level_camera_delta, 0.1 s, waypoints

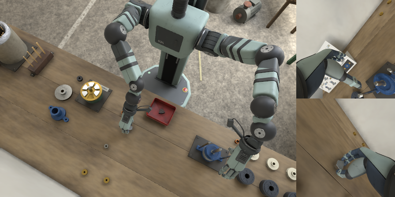R -72 975 239, 1 100 -1, -43 0 -90, 24, tips 13 18 105, 20 58 106, 5 51 106, -8 34 56. L 316 750 57, 1 100 0, 47 -1 88, 81, tips 13 10 103, 18 -89 104, 3 -89 105, -11 -90 102. Base. Camera 994, 3 92 38, 100 -3 0

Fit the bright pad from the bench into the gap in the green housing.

R500500500500500500483t500510498i499495499m500498498r500500498 L500500500500500501500 B500500500
